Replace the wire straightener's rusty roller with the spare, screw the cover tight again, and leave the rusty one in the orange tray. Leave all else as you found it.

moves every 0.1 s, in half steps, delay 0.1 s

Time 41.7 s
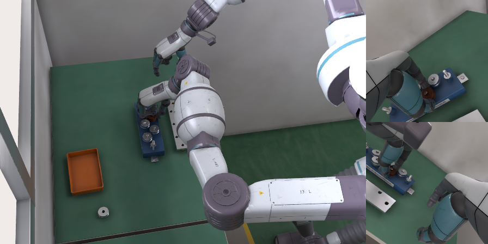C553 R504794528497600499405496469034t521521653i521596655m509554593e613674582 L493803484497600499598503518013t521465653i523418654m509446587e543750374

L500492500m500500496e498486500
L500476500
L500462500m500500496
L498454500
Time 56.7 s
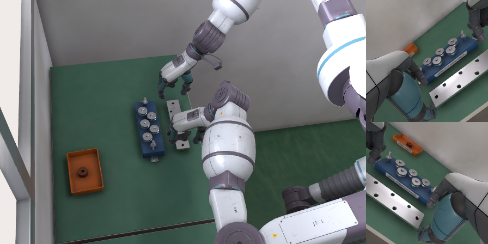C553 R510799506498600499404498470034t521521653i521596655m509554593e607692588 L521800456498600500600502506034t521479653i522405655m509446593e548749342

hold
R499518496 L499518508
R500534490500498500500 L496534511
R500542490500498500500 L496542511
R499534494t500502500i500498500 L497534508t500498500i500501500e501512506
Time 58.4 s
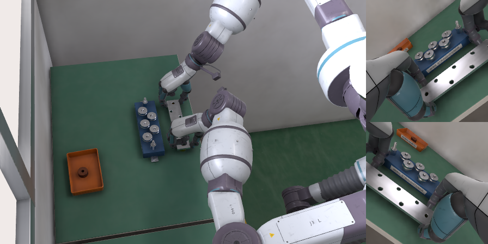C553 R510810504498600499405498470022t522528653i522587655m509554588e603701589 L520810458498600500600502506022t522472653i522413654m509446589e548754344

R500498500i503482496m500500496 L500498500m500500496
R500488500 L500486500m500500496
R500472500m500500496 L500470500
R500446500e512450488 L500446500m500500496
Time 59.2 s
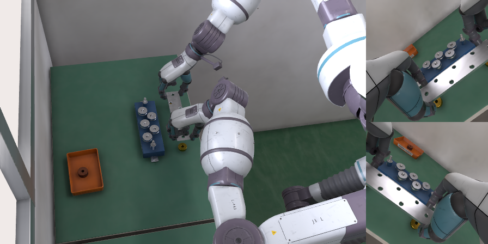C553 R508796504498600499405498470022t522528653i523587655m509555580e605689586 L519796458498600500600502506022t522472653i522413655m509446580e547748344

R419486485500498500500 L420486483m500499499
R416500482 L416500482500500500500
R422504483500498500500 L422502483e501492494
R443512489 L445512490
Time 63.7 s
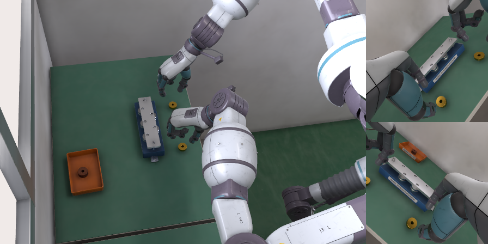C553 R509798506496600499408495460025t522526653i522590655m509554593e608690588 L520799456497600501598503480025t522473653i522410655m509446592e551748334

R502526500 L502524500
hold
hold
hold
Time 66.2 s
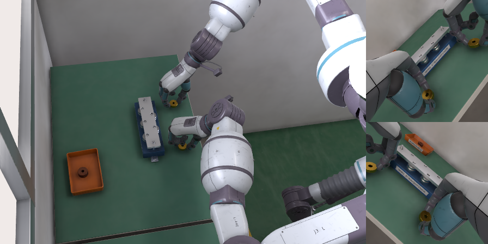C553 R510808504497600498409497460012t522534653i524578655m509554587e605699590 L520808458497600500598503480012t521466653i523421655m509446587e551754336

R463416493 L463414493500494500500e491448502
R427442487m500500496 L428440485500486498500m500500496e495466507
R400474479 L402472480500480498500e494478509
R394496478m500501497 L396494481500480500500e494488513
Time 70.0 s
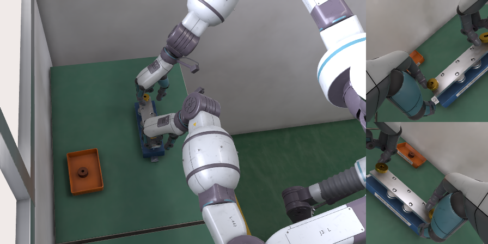C553 R490796497499600500408499460022t521529653i523589655m509553587e587680572 L500797450499600500600501497022t521470653i522409656m509446586e550746335

R434504504i500490498e450482454 L441502532i502513498
R469498439i500497499m500500502 L449500458i500504499
R519496410 L482498409i500501500m499500501
R559496446 L531498422i500499500m499500501e526502425
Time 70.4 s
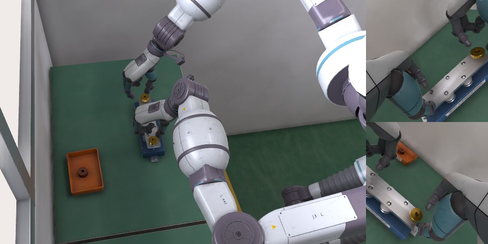C553 R480797501500600500408500460019t520530653i523585654m509554592e580676565 L491797458500600499600500497019t523470653i523416654m509446591e547745343

R565494500t509508500i500501501 L557498466t491493499e516500456
R530500560 L551500544i500499500m500500501e491502527
R480504586t501501500 L516502590t500499500e474502576
R439504556 L469502580e474496575
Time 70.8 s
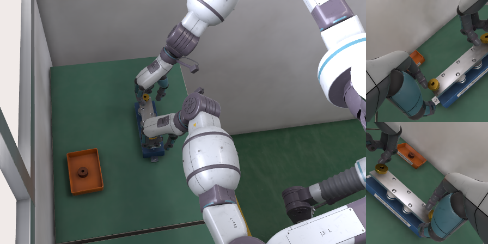C553 R489795499499600500409499460023t522531653i524594656m509554592e586676570 L500796452498600500600502498024t520470653i521404655m508446592e549746339

R432506504t499500500i499489498 L441504532i502513499e487496538
R470498440i500497499 L449498456i500504500e507494475
R518496412 L482498411i499501500e524498425
R559494446i500501500 L531496422i499499500e526502425
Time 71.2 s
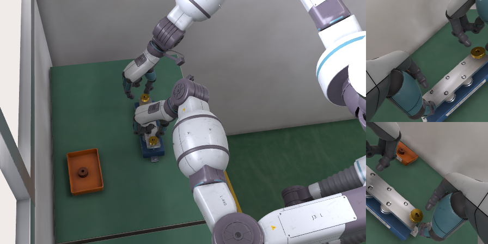C553 R480797501500600500408500460019t519530653i523585654m509554592e579674563 L491797458500600499600500497019t523470653i523415655m508446593e547745343

R567492498t510508500 L559498466t491492499i500499500e516504458
R530500560t504504500 L551500542e491504525
R480504588t501501500 L516502590t500499500e474502576
R438506558t499500500 L469502580e474496575
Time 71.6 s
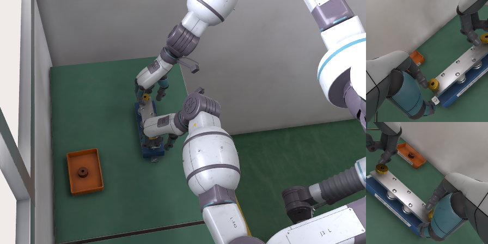C553 R489795499499600500409499459023t522531653i524594656m509554593e586674567 L500796452498600500600502498024t520469653i521404656m508446593e549746339

R432506504i499490499e452498465 L441504532i502513499e487496538
R470500440e459516480 L447498458i500504500e509498473
R518496414i500499500 L482498411502500500500i500501500e523498429
R559494446 L533498423
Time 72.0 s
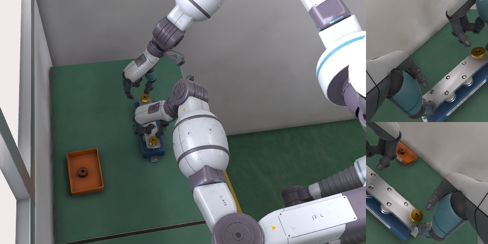C553 R480797501500600500408500460020t519529653i522586655m509554593e579674563 L491797458500600499600500497020t524470654i523415655m508446593e547745343

R565492498t509508500 L557498466t490493499
R528498558 L549500542t497496499
R480504588t501501500 L516502590t500499500e474498575
R438506558 L469502580t501500500e474492575
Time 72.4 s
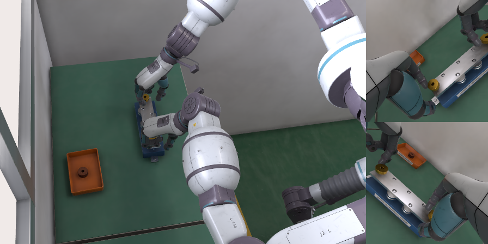C553 R489795498499600500409499459022t522531653i524593656m509554593e586675569 L500796452499600501600501498024t520469653i521405656m508446593e549746339

R434506504t499499500i499490499e448482450 L441504532i502512499e487494538
R470500440i500497500 L449498456e510500469
R519494410i500499500 L482496409i500501500e524498425
R559494446i500501500 L531498422e526502425
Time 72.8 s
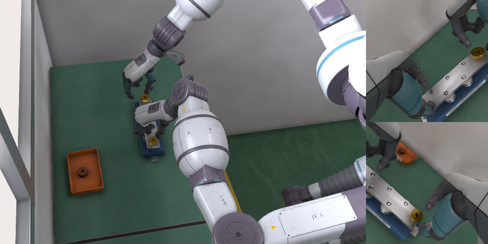C553 R480797501500600500408500460020t520529653i522585655m509554593e579672562 L491797458500600499600500497020t523470654i523415655m508446593e547746343

R565492500t509509500 L559500468t490493499e516504458
R528500560 L551500544t497496499e491504527
R482506588t501501500 L516502588t500499500e474502575
R438506558t499500500e481492480 L469502578e474496575
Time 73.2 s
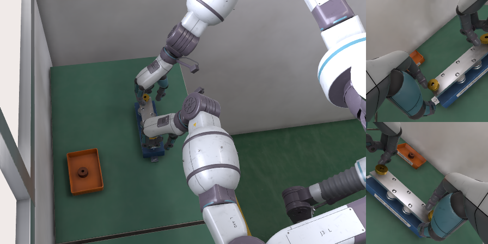C553 R490795497499600500408499460020t522531654i523588655m509554593e585674567 L500796450499600501600501498022t521470653i522410656m508446593e550746335

R432504504i499490499e458510476 L441502532i502513498e487496538
R472500442 L448498460i500503499e507496473
R518496412i500499500 L483498414e524498427
R559494444 L531498422e526502425
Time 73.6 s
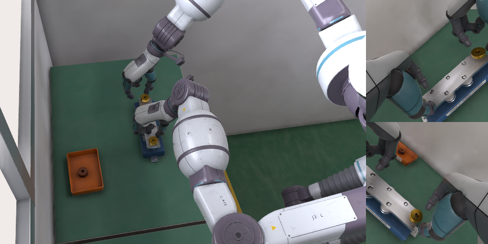C553 R480797501500600500408500460019t520530654i522586655m509554593e579673563 L491797458500600499600500497019t523470654i523416654m508446593e547745343

R565492498t510507500 L558498464t490494499e516504458
R530502560t504504499 L551502542e491504525
R480504588t501501500 L516502590t500499500e474502575
R438504558t499500500e477480469 L469502580e474498575
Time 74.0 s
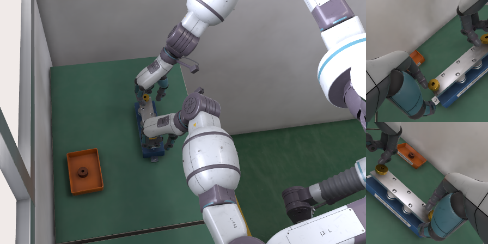C553 R490796497499600500408499460020t522530653i523588655m509554593e585675568 L500796449499600501600501498022t520470653i522410655m508446593e550746335

R432506504i499490498e458510476 L441504532t501500500i502512499e487498538
R470500442e459514480 L447498458e507496473
R520496414i500499500 L481498413i500501500e524498425
R559492446i500501501 L533496423i500499500e526502425
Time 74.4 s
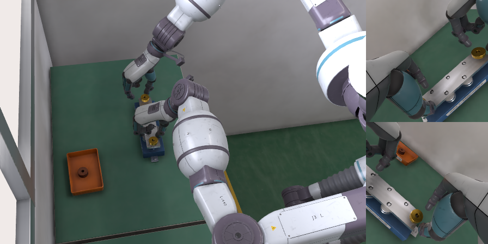C553 R480797501500600500408500460019t520529653i523585654m509554593e579674563 L491797458500600499600500497020t523471654i523415654m508446593e547746343

R566492496t510507500 L559498464t490493498e516504458
R528500558t503504499 L550500540t497496499e491504525
R482506588t501501500 L516504590e474502575
R438506558t499500500i499498499 L469504580t501500500i501504500e474496575
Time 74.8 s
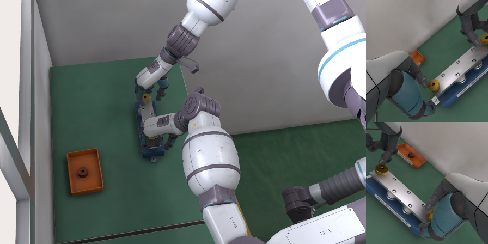C553 R490795497499600500408499460020t522530653i523588656m509554593e585676569 L500796449499600501600501498021t521470653i522410655m508446593e550746335

R433504502i499490498 L441502532i502513499
R470498440i500497499e457516478 L447498456i500504500
R516494411e480522500 L480498411i500501500
R541494441 L514498425
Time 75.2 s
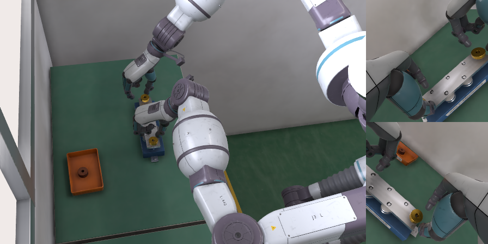C553 R480797500500600500408500460020t519529653i522585654m509554593e579674563 L491797458500600500600500497020t524470653i523415655m508446593e547746343

R538494483t509509499 L527500462t490493499
R511500527t504505499i500501500 L521502516t496495500
R491504547t501501500 L508502546t499499500
R485502536 L501502541
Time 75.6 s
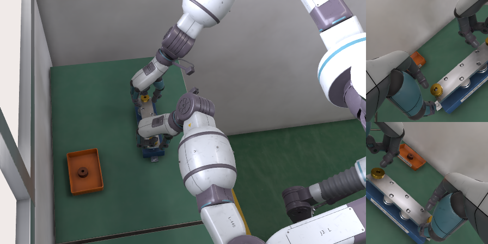C553 R487796494499600501408500460018t522531653i523585654m509554593e582676567 L495797449499600501600501497019t521470653i523415655m508446593e550747335

hold
hold
hold
hold
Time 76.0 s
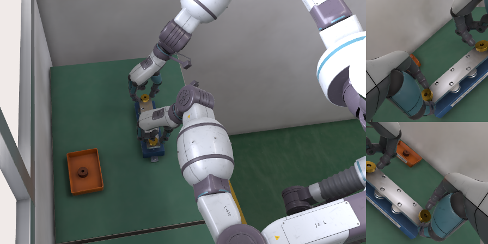C553 R485796499499600500408500460019t522530653i523586654m509554593e583675567 L496797454499600500600501497019t521470653i523415655m508446593e549747339

L500500502
R500502502 L500500502
R502502502 L500500502
Le497490504
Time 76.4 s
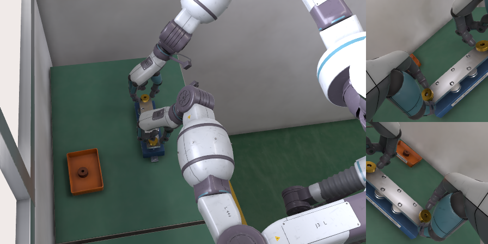C553 R485796499499600500408500460019t522530653i523586654m509554593e583675567 L496797454499600500600501497019t521470653i523415655m508446593e549747339

hold
L500498500
hold
R504500489 L500500488
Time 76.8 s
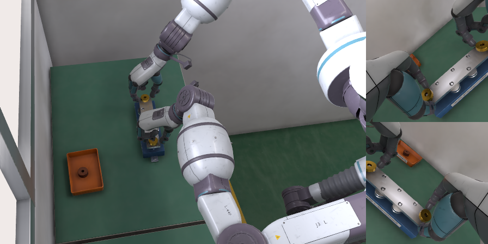C553 R485796499499600500408500460019t522530653i523586654m509554593e583676567 L496797454499600500600501497019t521470653i523415655m508446593e548746339

R514500468 L500500465
R525500466 L508500459
R533500486 L525500474
R521498528 L531500518
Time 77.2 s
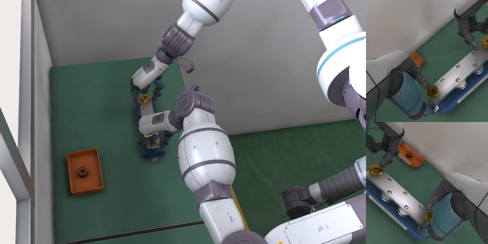C553 R488796495500600500408500460019t522530653i523586654m509554593e582677567 L496797449499600500600501497019t521470653i523415655m508446593e550746334

R490500575e522480504 L521500573e476498563
R454500573i500499500e494470477 L488500587i500501500e471494580
R428504536i499490499e459480456 L452502562i502511499e480494561
R449504470i500493500e446488449 L442500495i501508499e497496506
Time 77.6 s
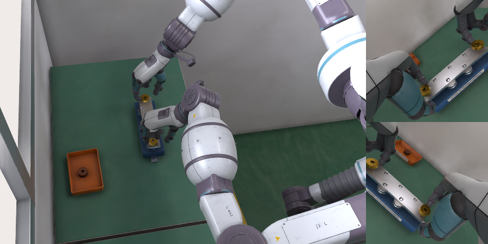C553 R486796504499600500408499460021t522530653i523591655m509554593e585674568 L499797457499600500600501497022t521470653i522409655m508446593e548746342

R493498417i500499500 L462498428i500502500e519498442
R541496422 L506498412i499500500e527502422
R571492470 L550498440e521500441
R551496532t506508499 L558502505t494492499i500499500
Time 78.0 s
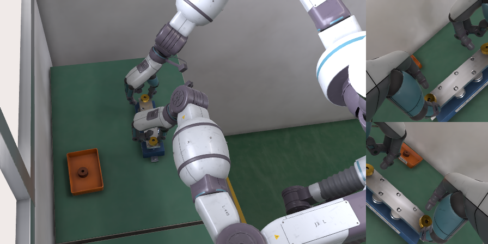C553 R485796493500600501408500460022t520527654i523585655m509554593e581674565 L494796449499600500600501497022t523473654i522415655m508446593e550746334

R503502582t501502500 L537502574t499498500
R456504575 L492502588
R428506536i499491499e463494469 L452504560i502512499e480494563
R449502468i499494499e456512476 L440500495i501508499e497490506
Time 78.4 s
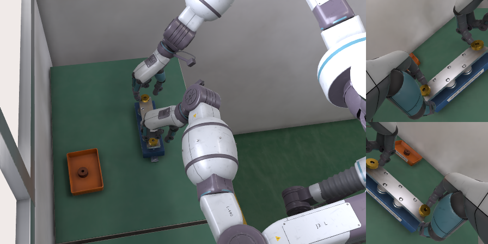C553 R486796504499600500408499460021t522531653i523590655m509554593e584672565 L499797458499600500600501497022t521470653i522408656m508446593e548747342

R496498420i500499500 L462496430i500502500e516494444
R542496426 L508498414e527504420
R569492470 L550498438i499499500e524506435
R549496529t506506499 L558500503t494492499e504504491
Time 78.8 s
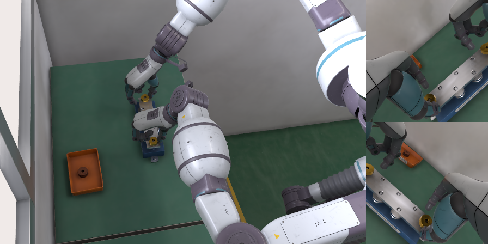C553 R484797495500600501408500460024t517525654i523586655m509554593e579673563 L493797451500600500600500497025t526476654i523415655m508446593e549746337

R505504580t501501500 L537502574t499498500e479500557
R458504576 L492502590e473498580
R428506536i499491499e459484458 L452504562t501501500i502511499e480496563
R449502468i499493499e456514476 L440500495i501508499e497496506
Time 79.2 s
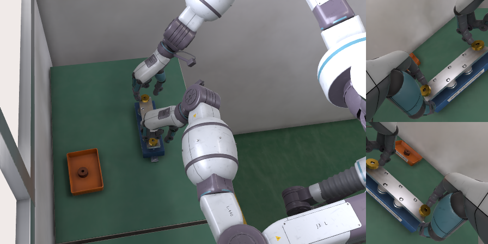C553 R486796504499600500408499460022t522530653i523591655m509554593e585672566 L499797457499600500600501497022t521469654i522408655m508446593e548746342

R495498418i500498500e469520490 L462498428i500502500e516498444
R540494426 L508496414e527502422
R569492470i500501500 L550498440t492496499i500499500e521502439
R549496529t506507499 L558500503t493492499
